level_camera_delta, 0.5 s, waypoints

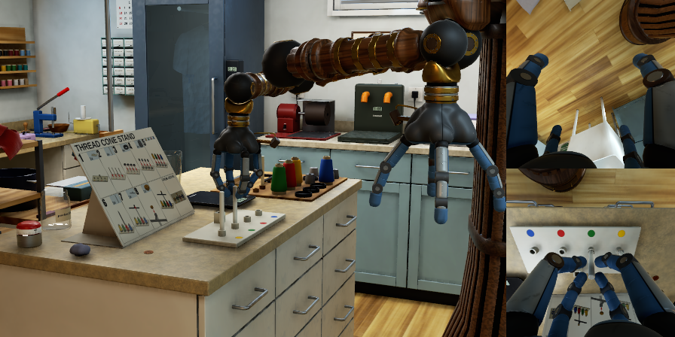R -47 393 1913, -4 100 1, -93 -3 -38, 29, tips 0 -24 179, 24 0 179, 0 24 179, -24 0 179. L 335 278 1265, 0 100 0, 18 0 98, 195, tips 0 110 179, 110 0 179, 0 -110 179, -110 0 179. Base. Camera 1376, 0 17 99, 100 0 0

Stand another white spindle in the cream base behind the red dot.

R501473503500500500499t500500500i500500500m500500500r500500500 L500500500500500500500 B500500500
